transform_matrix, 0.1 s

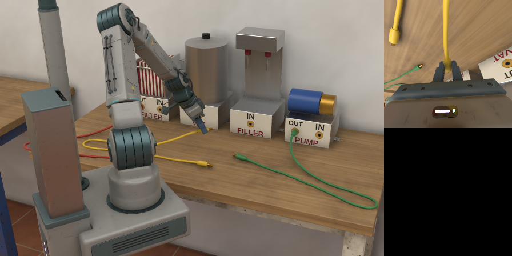R 455 336 80, 42 -7 -91, 14 99 -1, 17. Base. Camera -342 -1185 898, 40 81 -43, 89 -46 -3
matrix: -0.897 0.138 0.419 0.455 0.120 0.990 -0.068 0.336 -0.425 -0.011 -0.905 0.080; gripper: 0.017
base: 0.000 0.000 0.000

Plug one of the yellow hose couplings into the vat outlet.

matrix: -0.897 -0.140 0.420 0.450 -0.128 0.990 0.057 0.381 -0.424 -0.002 -0.906 0.079; gripper: 0.000
